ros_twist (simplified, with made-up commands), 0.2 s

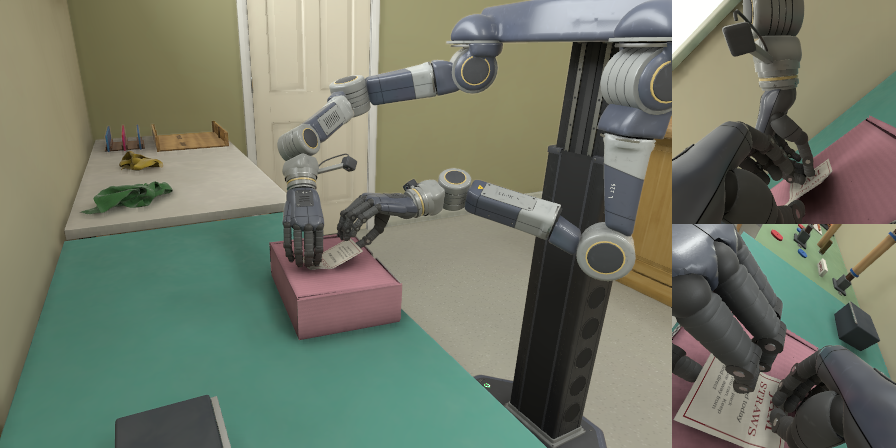R 561 -73 92, 0 1 -100, 31 95 1, 3, tips 16 41 122, 21 58 124, 4 59 123, -12 63 122, -28 65 109. L 479 -65 124, 65 -4 -75, -75 13 -65, 30, tips 16 -24 124, 21 -69 125, 4 -69 125, -12 -70 122, -28 -72 109. Base. Camera 891 715 485, -41 -84 -35, -90 44 0

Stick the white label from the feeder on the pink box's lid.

right_twist: {linear: {x: 0.000, y: 0.000, z: 0.000}, angular: {x: 0.00, y: 0.00, z: 0.00}}
right_gripper: {position: 0.009}
right_thumb: {thumb_x: 0.001, thumb_y: -0.014, thumb_z: 0.001}
right_index: {index_x: 0.000, index_y: 0.008, index_z: 0.002}
right_middle: {middle_x: 0.000, middle_y: 0.006, middle_z: 0.003}
right_ring: {ring_x: 0.000, ring_y: 0.000, ring_z: 0.000}
right_little: {little_x: 0.000, little_y: 0.000, little_z: 0.000}
left_twist: {linear: {x: -0.019, y: 0.003, z: -0.021}, angular: {x: 0.07, y: 0.52, z: 0.01}}
left_gripper: {position: 0.030}
left_thumb: {thumb_x: 0.000, thumb_y: 0.000, thumb_z: 0.000}
left_index: {index_x: 0.000, index_y: 0.000, index_z: 0.000}
left_middle: {middle_x: 0.000, middle_y: 0.000, middle_z: 0.000}
left_ring: {ring_x: 0.000, ring_y: 0.000, ring_z: 0.000}
left_little: {little_x: 0.000, little_y: 0.000, little_z: 0.000}
cmd_vel: {linear: {x: 0.000, y: 0.000}, angular: {z: 0.00}}
